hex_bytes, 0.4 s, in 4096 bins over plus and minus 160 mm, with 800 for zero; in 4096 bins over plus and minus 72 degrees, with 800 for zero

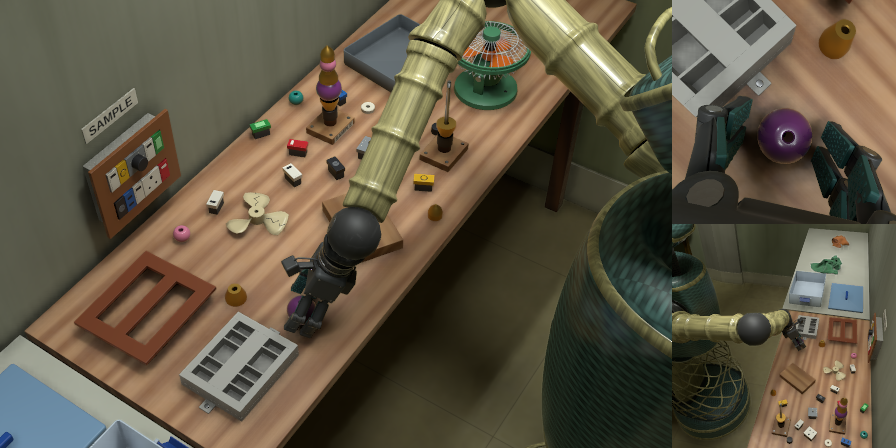R -96 1367 1059, -41 91 5, 11 0 99, 76. Camera 1396, -2 73 68, 100 3 0

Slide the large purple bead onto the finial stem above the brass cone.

8028018058008008009AD
